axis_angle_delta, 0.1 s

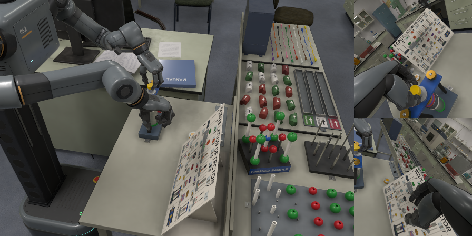R 631 -242 321, 1 0 -100, 76 65 0, 31, tips 17 23 124, 26 70 125, 6 70 124, -13 40 66. L 530 73 242, -2 0 -100, -92 39 2, 21, tips 16 -25 124, 25 -63 125, 6 -62 124, -14 -43 56. Base. Camera 814 -923 958, -13 74 -66, 98 18 2

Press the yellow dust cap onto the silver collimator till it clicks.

right position: 0.1 0.0 0.0; gripper: 3.0; thumb: 0.0 0.0 0.0; index: 0.0 0.0 0.0; middle: 0.0 0.0 0.0; ring: 0.0 0.0 0.0
left position: 0.0 0.0 -0.1; rotation: -0.16 0.96 -0.20 0.1; gripper: 2.3; thumb: 0.0 0.0 0.0; index: 0.0 -0.2 0.0; middle: 0.0 -0.2 0.0; ring: 0.0 0.0 0.0
